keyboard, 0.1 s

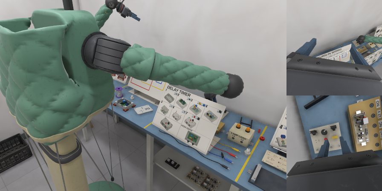R 518 757 1181, 32 90 -31, -69 0 -73, 35. L -51 184 1527, 83 51 25, 23 9 -97, 110. Base. Camera 840, 0 49 87, 100 1 0

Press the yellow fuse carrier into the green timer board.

R> f2
